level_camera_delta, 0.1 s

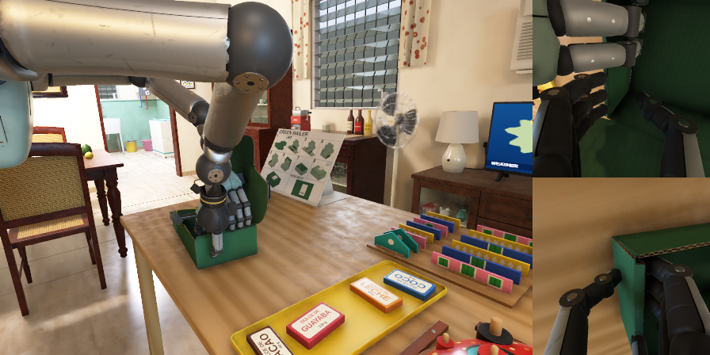R -149 366 706, -13 96 24, -44 -27 86, 4, tips 0 -8 144, 23 14 146, 0 14 145, -23 14 145. L -92 322 768, 24 90 -35, -40 42 81, 32, tips 0 25 145, 23 -26 147, 0 -25 146, -23 -24 146. Base. Camera 411, -1 25 97, 100 4 0

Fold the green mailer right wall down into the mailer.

R501500500500500500496t500518490i500492497m500490496r500490496 L498502502502500501496t500500500i500507500m500504500r500500500 B500500500
